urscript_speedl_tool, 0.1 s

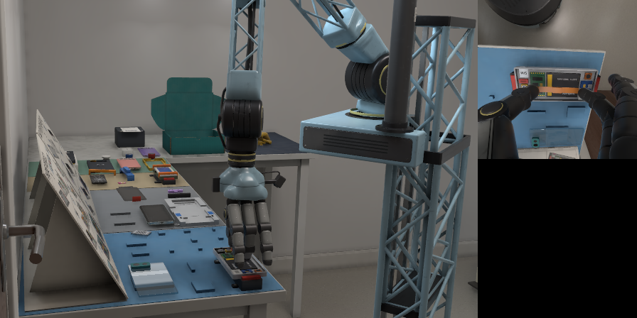R 17 466 1300, 1 100 -5, 29 -5 -95, 69, tips 0 -45 176, 30 95 176, 0 48 178, -30 94 176. Base. Camera 1336, 1 21 98, 100 -3 0

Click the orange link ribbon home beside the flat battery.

speedl(in_tool([-0.004, 0.037, 0.036, 0.06, 0.01, 0.03]), a=5)
rq_move(163)
set_thumb([0.000, 0.000, 0.000])
set_index([0.000, 0.000, 0.000])
set_middle([0.000, 0.000, 0.000])
set_ring([0.000, 0.000, 0.000])
set_base([0.000, 0.000, 0.00])
